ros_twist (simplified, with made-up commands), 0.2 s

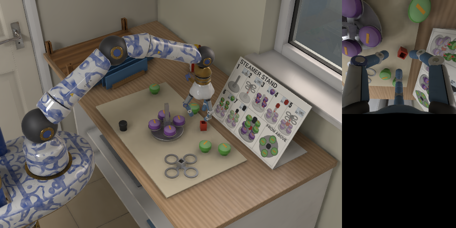R 643 -95 89, -1 0 -100, 86 -51 -1, 53, tips 0 -35 146, 30 17 146, -30 17 146. Camera -224 -1160 1192, 44 64 -63, 82 -57 0

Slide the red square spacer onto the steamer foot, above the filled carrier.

twist: {linear: {x: 0.041, y: -0.026, z: -0.037}, angular: {x: 0.00, y: -0.01, z: 0.18}}
gripper: {position: 0.053}
thumb: {thumb_x: 0.000, thumb_y: 0.000, thumb_z: 0.000}
index: {index_x: 0.000, index_y: 0.000, index_z: 0.000}
middle: {middle_x: 0.000, middle_y: 0.000, middle_z: 0.000}
